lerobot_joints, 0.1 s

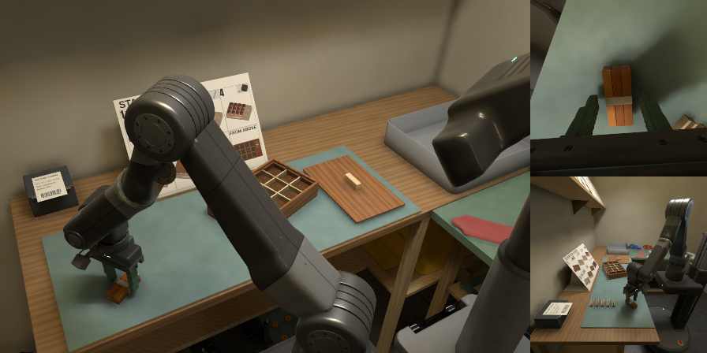R joints -42 47 88 0 45 96, 476 283 879, 0 0 -100, 81 58 0, 52. Torso joints 485. Base. Camera -312 363 1741, 69 -40 -60, -48 -88 2
{"j1.pos": -41.6, "j2.pos": 47.0, "j3.pos": 88.4, "j4.pos": 0.1, "j5.pos": 44.6, "j6.pos": 96.0, "grip.pos": 47, "t1.pos": 485.2, "forward.pos": 0.0, "left.pos": 0.0, "turn_left.pos": 0.0}

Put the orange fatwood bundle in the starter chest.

{"j1.pos": -41.6, "j2.pos": 47.0, "j3.pos": 88.4, "j4.pos": 0.1, "j5.pos": 44.6, "j6.pos": 96.0, "grip.pos": 24, "t1.pos": 485.2, "forward.pos": 0.0, "left.pos": 0.0, "turn_left.pos": 0.0}
